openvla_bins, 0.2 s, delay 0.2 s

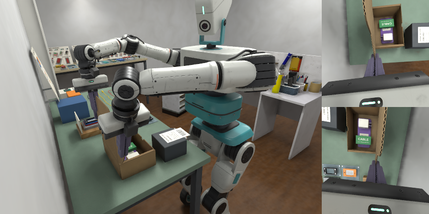R -272 36 800, 8 94 33, -88 22 -43, 2. L -120 142 588, -17 76 63, 80 -27 53, 2. Base. Camera 519, -4 -91 -41

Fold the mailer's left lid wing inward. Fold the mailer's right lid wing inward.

132 127 129 129 154 138 0 132 126 132 129 102 116 1 128 128 128
